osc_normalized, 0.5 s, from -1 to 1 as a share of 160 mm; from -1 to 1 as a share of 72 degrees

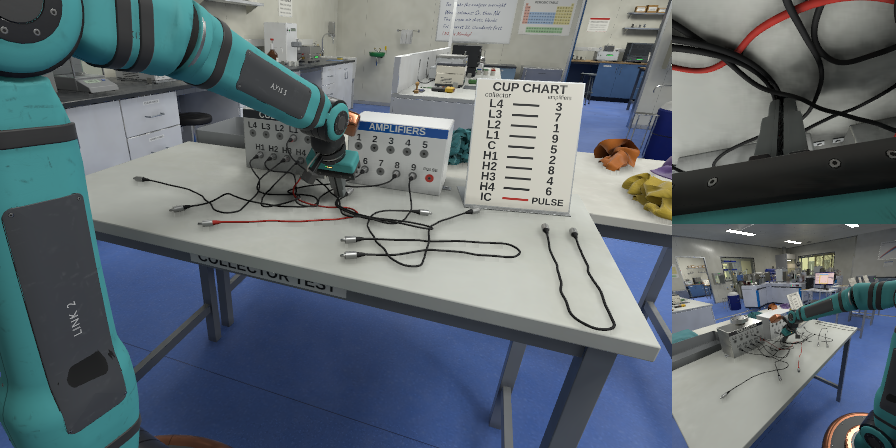R 697 -127 19, 50 -3 -87, 7 100 0, 3. Camera -182 -386 364, 86 26 -43, 30 -95 3

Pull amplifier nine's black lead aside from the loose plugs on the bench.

[-0.101, -0.233, 0.001, 0.000, -0.001, -0.148, 1.00]
